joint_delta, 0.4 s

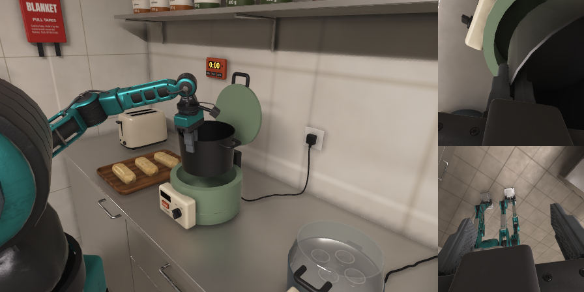R joints 142 28 -126 69 -47 101 -150, 484 -225 374, 0 0 -100, 0 -100 0, 94. L joints 136 59 -127 61 -78 100 -32, 473 533 282, 5 10 -99, 46 88 11, 9. Torso joints 233. Camera 584 -316 628, -2 93 -37, 100 4 2

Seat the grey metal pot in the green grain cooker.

R501502500503500498501500 L437547528570468449541491 T501
